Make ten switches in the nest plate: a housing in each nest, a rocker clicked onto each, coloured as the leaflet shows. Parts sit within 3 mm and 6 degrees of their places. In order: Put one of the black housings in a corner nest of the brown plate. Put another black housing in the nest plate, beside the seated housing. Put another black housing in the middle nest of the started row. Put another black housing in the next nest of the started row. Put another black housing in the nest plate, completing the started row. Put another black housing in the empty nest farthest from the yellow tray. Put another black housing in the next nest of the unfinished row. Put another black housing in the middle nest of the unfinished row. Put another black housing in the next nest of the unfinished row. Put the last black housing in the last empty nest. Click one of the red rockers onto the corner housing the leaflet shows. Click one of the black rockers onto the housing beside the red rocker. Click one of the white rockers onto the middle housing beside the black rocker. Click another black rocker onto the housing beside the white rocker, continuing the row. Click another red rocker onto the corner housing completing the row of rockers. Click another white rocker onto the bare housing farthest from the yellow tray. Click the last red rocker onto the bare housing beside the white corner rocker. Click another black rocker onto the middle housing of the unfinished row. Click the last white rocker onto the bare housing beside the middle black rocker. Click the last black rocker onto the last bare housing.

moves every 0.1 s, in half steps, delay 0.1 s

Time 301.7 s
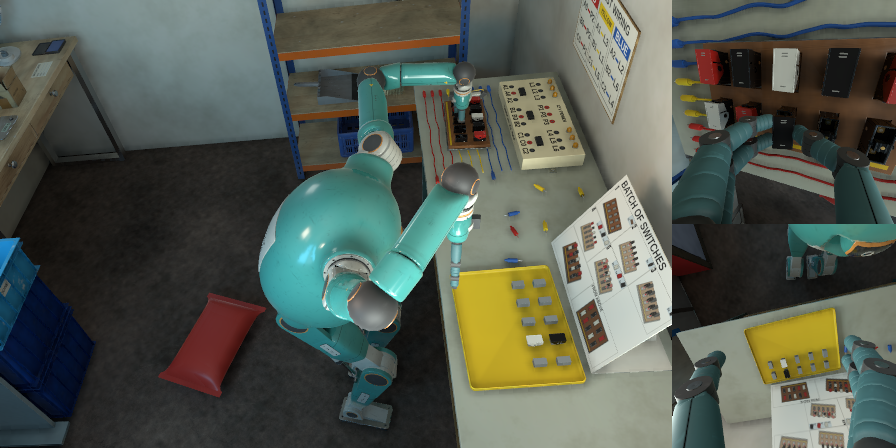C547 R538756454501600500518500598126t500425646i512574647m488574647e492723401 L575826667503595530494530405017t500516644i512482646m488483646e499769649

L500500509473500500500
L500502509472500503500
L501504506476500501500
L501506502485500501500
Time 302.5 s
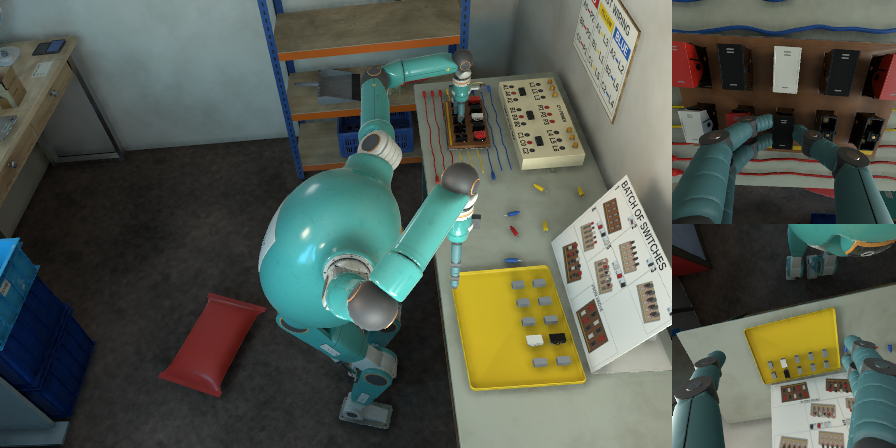C547 R538756454501600500518500598126t500425646i512574647m488574647e492723401 L575828668501600504493504400017t500516644i512482646m488483646e502771649

L500506500
L500514500
L500518500
L500522500
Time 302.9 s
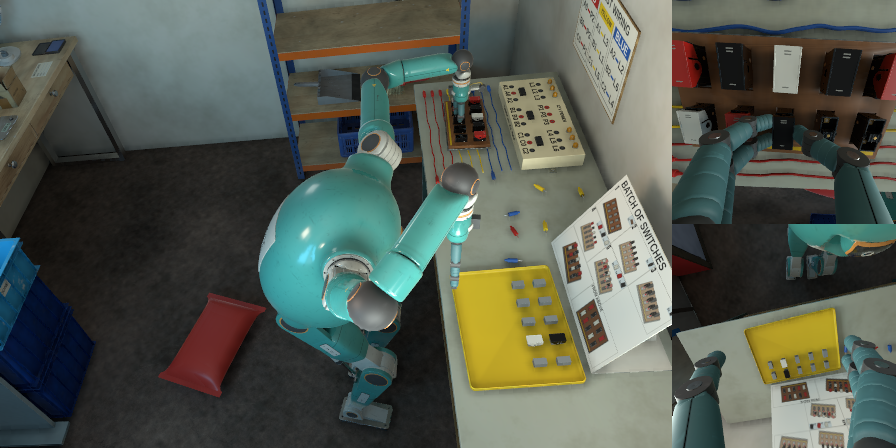C547 R538756454501600500518500598126t500425646i512574647m488574647e492723401 L575829668501600504493504400017t500516644i512482646m488483646e502770649

L500522500t500472484i500523490m500523490
hold
L501514502
L501506502
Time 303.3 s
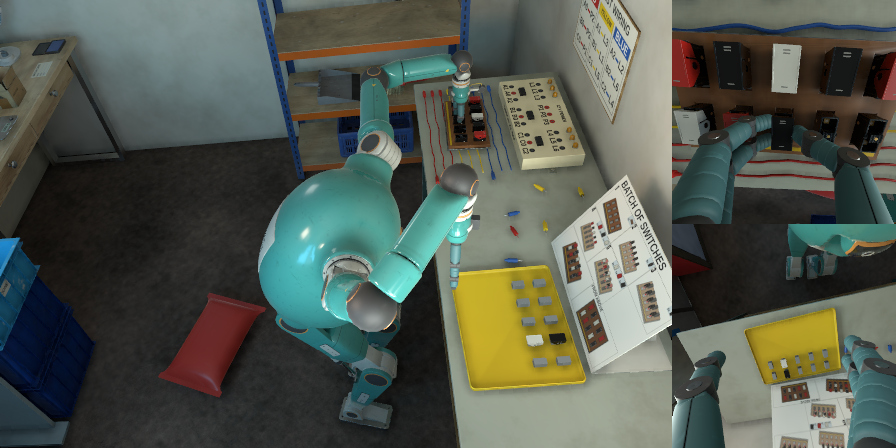C547 R538757453501600500518500598126t500425646i512574647m488574647e492723401 L575829668501600504493504400016t500515644i512482646m488482646e502770649

L501498502e500504500
L503492501e500508500
L502490499e500502500
L500490500e500500500
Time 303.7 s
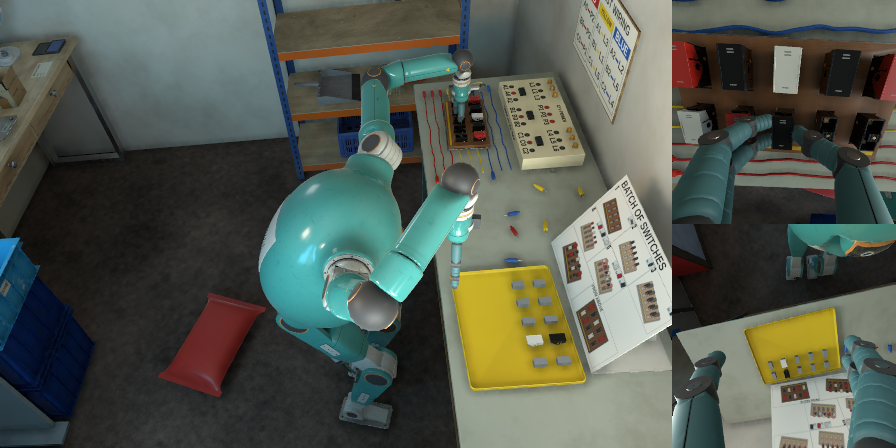C547 R538756454501600500518500598126t500425646i512574647m488574647e492723401 L575828668501600504493504400017t500515644i512482646m488482646e502771649

L500494500e500500500
hold
hold
hold
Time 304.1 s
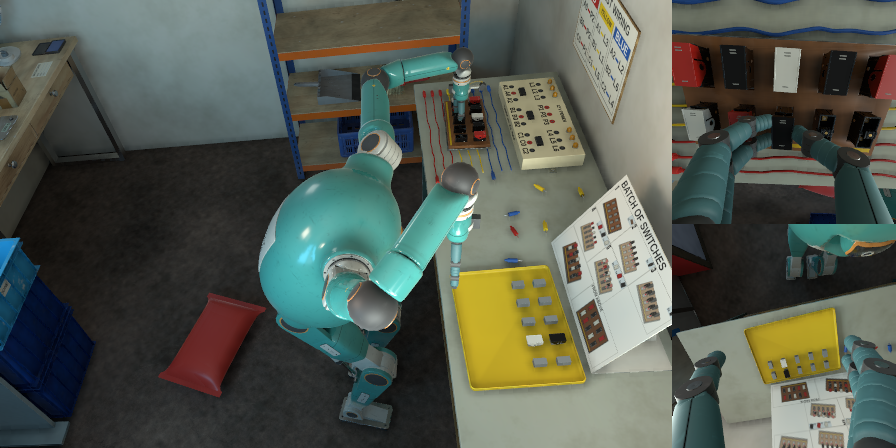C547 R538756454501600500518500598126t500425646i512574647m488574647e492723401 L575827668501600504494504400017t500515644i512482646m488482646e502771649

hold
L500504500
L500510500t500479490i500518493m500518493
L500510500t500492497i500506498m500506498
L500508500t500501500i500499500m500499500
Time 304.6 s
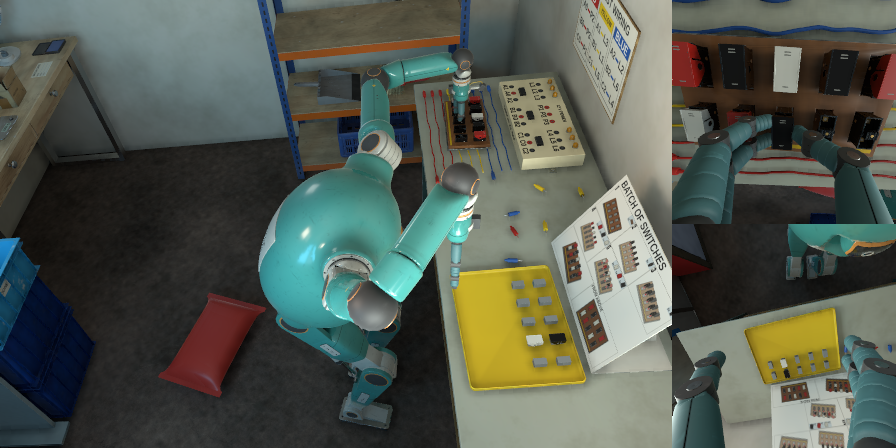C547 R538756454501600500518500598126t500425646i512574647m488574647e492723401 L575828668501600504493504400017t500516644i512482646m488482646e502771649

Lt500502500i500498500m500498500
Lt500503500i500497500m500497500
Lt500504500i500496500m500496500
Lt500507500i500495500m500495500
